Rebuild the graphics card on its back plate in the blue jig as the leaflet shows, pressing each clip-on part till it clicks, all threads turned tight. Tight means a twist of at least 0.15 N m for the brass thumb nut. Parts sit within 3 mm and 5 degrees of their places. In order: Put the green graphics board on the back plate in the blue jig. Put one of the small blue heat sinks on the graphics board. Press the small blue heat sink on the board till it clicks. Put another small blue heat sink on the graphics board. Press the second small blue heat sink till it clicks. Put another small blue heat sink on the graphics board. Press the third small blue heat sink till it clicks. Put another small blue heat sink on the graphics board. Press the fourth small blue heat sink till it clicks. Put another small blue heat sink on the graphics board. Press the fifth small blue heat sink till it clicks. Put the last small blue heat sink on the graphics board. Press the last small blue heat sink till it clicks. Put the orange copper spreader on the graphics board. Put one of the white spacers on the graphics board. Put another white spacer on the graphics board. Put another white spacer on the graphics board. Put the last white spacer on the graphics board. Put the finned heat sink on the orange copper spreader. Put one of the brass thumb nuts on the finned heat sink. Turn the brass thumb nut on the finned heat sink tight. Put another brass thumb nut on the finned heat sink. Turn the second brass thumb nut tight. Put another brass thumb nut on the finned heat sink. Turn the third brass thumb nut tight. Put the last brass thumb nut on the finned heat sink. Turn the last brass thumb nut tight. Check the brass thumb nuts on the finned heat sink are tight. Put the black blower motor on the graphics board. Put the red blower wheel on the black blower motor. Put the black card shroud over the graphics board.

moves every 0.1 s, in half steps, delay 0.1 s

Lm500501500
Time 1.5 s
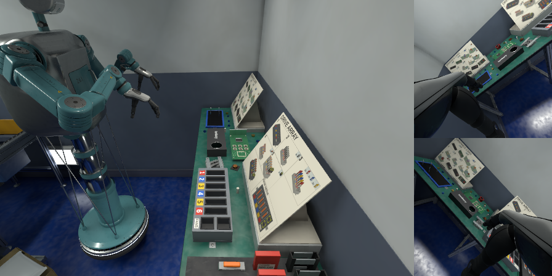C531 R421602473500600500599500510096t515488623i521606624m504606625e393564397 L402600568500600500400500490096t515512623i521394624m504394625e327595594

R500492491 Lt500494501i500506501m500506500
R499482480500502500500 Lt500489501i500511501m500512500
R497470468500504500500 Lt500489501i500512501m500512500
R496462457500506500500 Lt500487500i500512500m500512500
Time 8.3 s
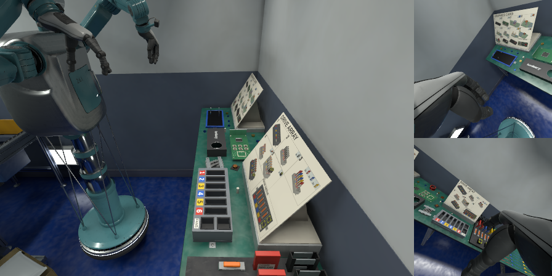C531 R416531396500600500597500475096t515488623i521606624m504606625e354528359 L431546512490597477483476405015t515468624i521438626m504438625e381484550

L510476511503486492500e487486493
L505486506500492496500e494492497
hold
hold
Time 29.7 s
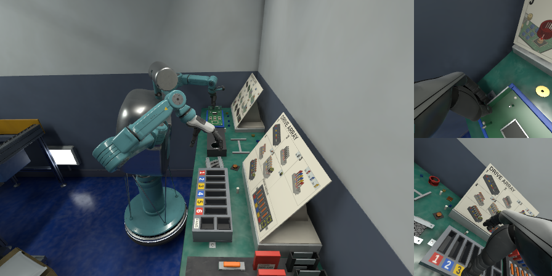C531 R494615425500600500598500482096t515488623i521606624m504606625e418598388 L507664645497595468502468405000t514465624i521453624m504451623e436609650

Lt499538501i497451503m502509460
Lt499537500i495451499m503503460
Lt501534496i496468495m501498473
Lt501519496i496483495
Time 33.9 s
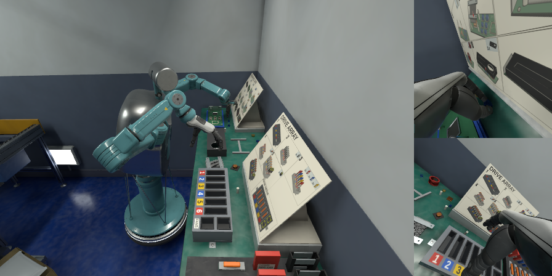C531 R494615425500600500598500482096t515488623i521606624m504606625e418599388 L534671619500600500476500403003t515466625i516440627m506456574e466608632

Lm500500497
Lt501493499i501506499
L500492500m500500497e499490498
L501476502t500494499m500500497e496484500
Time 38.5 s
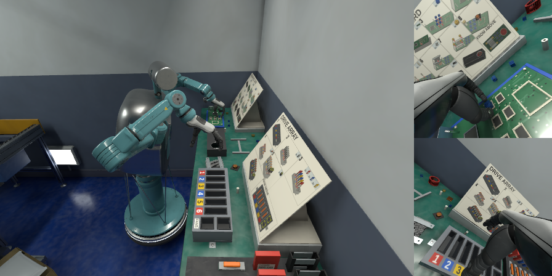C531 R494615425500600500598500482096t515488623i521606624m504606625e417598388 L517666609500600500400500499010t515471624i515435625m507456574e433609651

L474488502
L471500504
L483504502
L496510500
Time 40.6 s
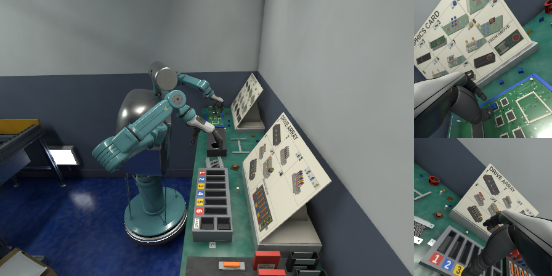C531 R494615425500600500598500482096t515488623i521606624m504606625e417598388 L516658607500600500403500477012t515472624i515434626m507456574e434606650

L535500480502428499500e594466451
L536500479502426499500
L536500479500426500500
L534500478500426500500
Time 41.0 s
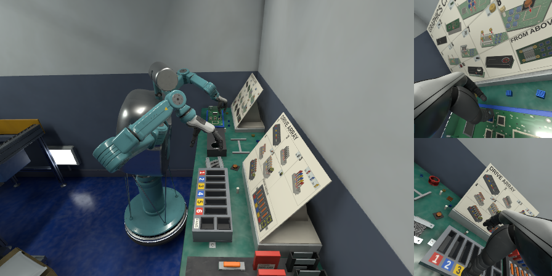C531 R494615425500600500598500482096t515488623i521606624m504606625e418599388 L523658603500600500427500431012t515472624i515435625m507456574e452600641

L534500478500426500500e579490427
L536502479502428499500e573494424
L531502482502434499500e562498428
L526504484500446500500e547492435
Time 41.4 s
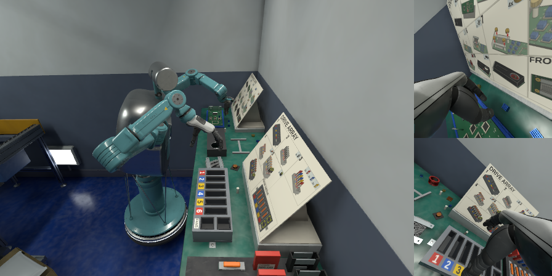C531 R494615425500600500598500482096t515488623i521606624m504606625e418598388 L531658598500600500477500403012t515472624i515435625m507456574e472598622

L517508489500462500500e530492453
L511516494500478500500
L505514497
hold
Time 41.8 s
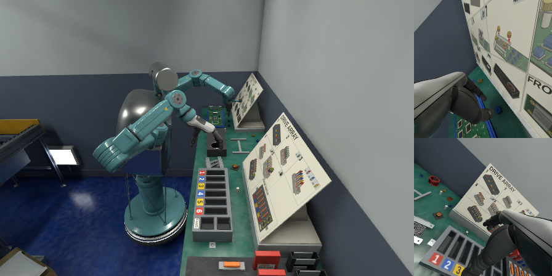C531 R494615425500600500598500482096t515488623i521606624m504606625e418599388 L533660597500600500496500400012t515472624i515435625m507456574e476597616

hold
hold
L500512500500500500500
L500524500
L500538500
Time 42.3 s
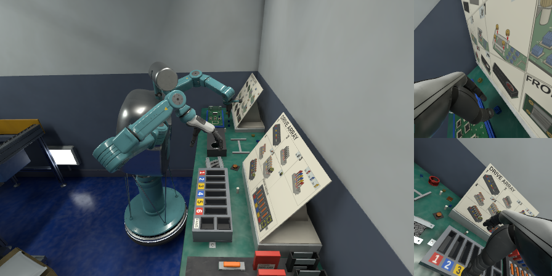C531 R494615425500600500598500482096t515488623i521606624m504606625e418599388 L533661597500600500496500400012t515472624i515435625m507456574e476598616

L500544500
L500542500
L500532500
L499518498
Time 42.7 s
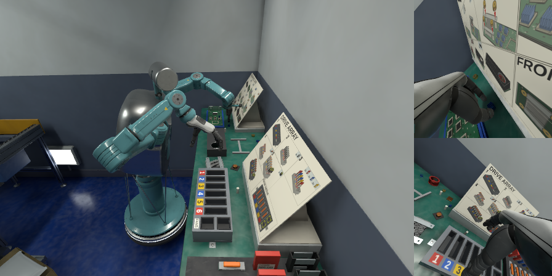C531 R494615425500600500598500482096t515488623i521606624m504606625e418599388 L533669597500600500496500400012t515472624i515435625m507456574e478603616

hold
L500500500
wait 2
Lt500495500i500504500
hold
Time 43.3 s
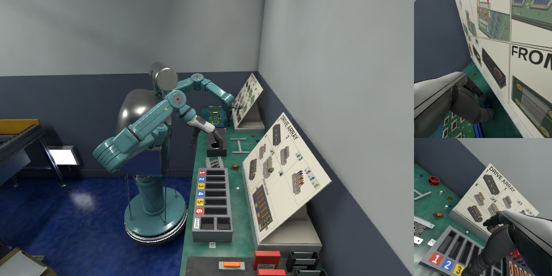C531 R494615425500600500598500482096t515488623i521606624m504606625e418599388 L533671597500600500496500400012t515472624i515435625m507456574e478604615

Lt500495500i500504500
Lt500495500i501505500
Lt500495500
Lt500499500i500501500
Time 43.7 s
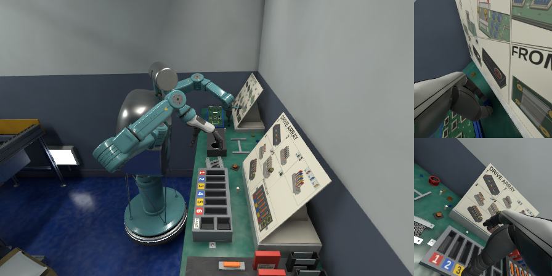C531 R494615425500600500598500482096t515488623i521606624m504606625e418599388 L533671597500600500496500400004t515466625i516440626m507456574e478604615

Lt500496499i500503499m500500499
Lm500500497
Lt501494498i501506498
Lm500500497
L500492500i501505499m500500497
L500476500t500495499
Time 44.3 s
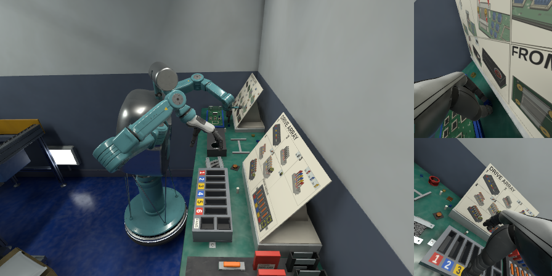C531 R494615425500600500598500482096t515488623i521606624m504606625e418599388 L533671597500600500496500400003t515466624i516441625m507456571e478604616

L492468502
L478468505500498500500
L458478510e474478529
L439490516500498500500e465478541
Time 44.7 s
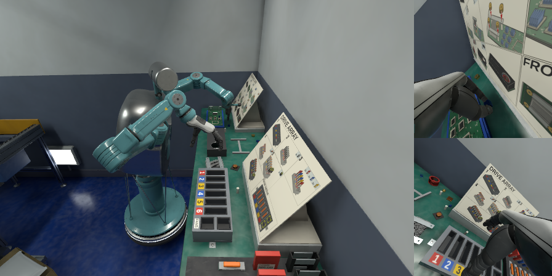C531 R494615425500600500598500482096t515488623i521606624m504606625e418599388 L531666597500600500496500400003t515466625i516440626m507456569e476601617

L432498517
L443500516
L464500509
L484500504
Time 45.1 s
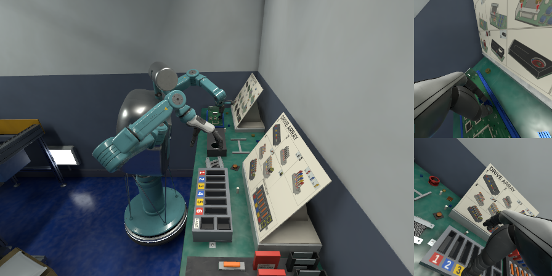C531 R494615425500600500598500482096t515488623i521606624m504606625e418598388 L519665600501600500497500400003t515466625i516440626m507456569e469598625

hold
hold
L498506501500494500500
L496512500500490500500
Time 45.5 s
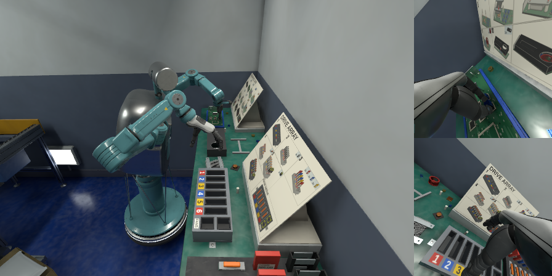C531 R494615425500600500598500482096t515488623i521606624m504606625e418598388 L517665601500600500497500400003t515466625i516440626m507456569e468598627

L497514499
L500512500
L500508500
L500504500
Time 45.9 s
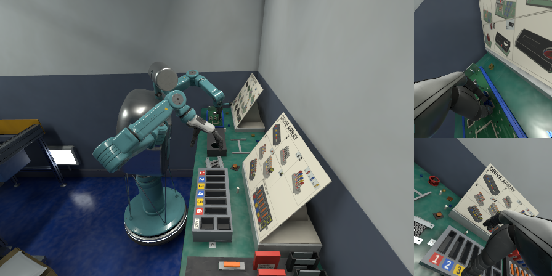C531 R494615425500600500598500482096t515488623i521606624m504606625e418598388 L516667601500600500502500400003t515466625i516441626m507456569e469600626

hold
hold
Lt501498499i500502499
Lt501500500i500501500
Lt500501500i500499500
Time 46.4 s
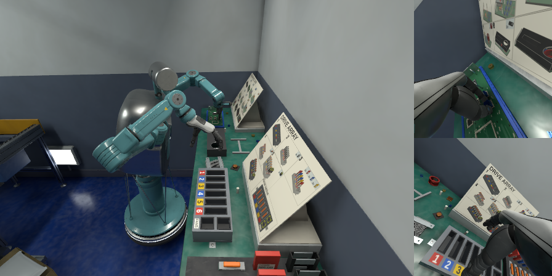C531 R494615425500600500598500482096t515488623i521606624m504606625e418598388 L516667601500600500502500400003t515466625i516441626m507456569e469600626

Lt500502500i500498500
Lt500502500i500497500
Lt500503500i500496500
Lt500504500i499495500m500500502
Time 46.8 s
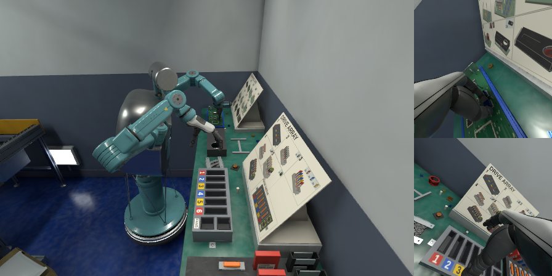C531 R494615425500600500598500482096t515488623i521606624m504606625e418598388 L516667601500600500502500400006t515468625i516439626m507456569e469600626

Lt500503500i499494500m500501503
Lt500501500m500501504
Li499495501
Li499494501m500500502
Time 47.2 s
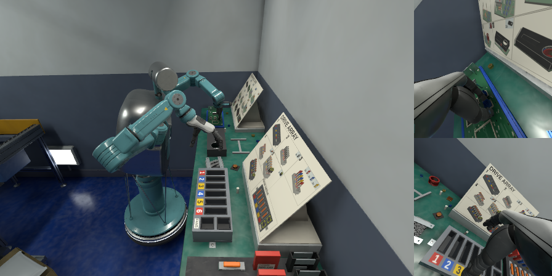C531 R494615425500600500598500482096t515488623i521606624m504606625e418598388 L516667601500600500501500400009t515471625i516437625m507457572e469600626

hold
L501492502
L501478502e495480498
L499474494e499472489
